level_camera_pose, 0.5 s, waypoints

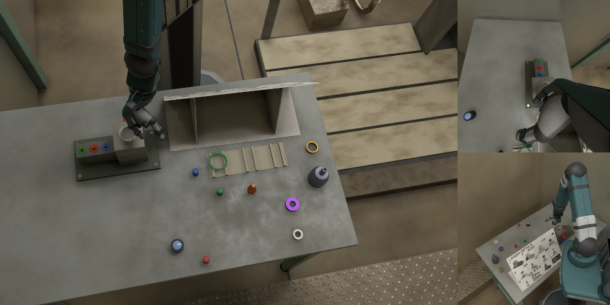R -121 1067 454, 45 74 -50, -73 63 28, 41, tips 15 8 124, 15 85 125, 6 43 74. Base. Camera 1296, 7 93 36, 100 -8 0
R470767364545574450427563528041t500500500i500500500m500500500 B500500500

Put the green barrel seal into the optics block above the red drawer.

R500776360534592480455535582041
